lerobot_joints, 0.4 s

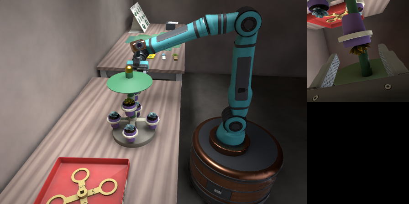R joints 22 1 112 69 84 -111, 668 -22 245, 31 88 -36, -94 34 1, 72. Base. Camera 779 913 747, -18 -81 -56, -97 22 -1
{"j1.pos": 22.1, "j2.pos": 0.8, "j3.pos": 111.6, "j4.pos": 69.2, "j5.pos": 84.2, "j6.pos": -111.3, "grip.pos": 65, "forward.pos": 0.0, "left.pos": 0.0, "turn_left.pos": 0.0}

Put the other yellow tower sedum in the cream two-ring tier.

{"j1.pos": 27.4, "j2.pos": -5.3, "j3.pos": 115.0, "j4.pos": 67.2, "j5.pos": 90.0, "j6.pos": -110.5, "grip.pos": 65, "forward.pos": 0.0, "left.pos": 0.0, "turn_left.pos": 0.0}
